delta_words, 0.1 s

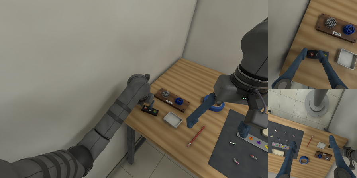R 234 344 216, 0 100 0, -98 0 21, 124. L 76 598 512, 21 90 39, 87 0 -49, 40. Camera 639, 1 68 73, 100 -1 0

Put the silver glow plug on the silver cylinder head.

L right 1 down 7 away 1 tipaway 0 close 25
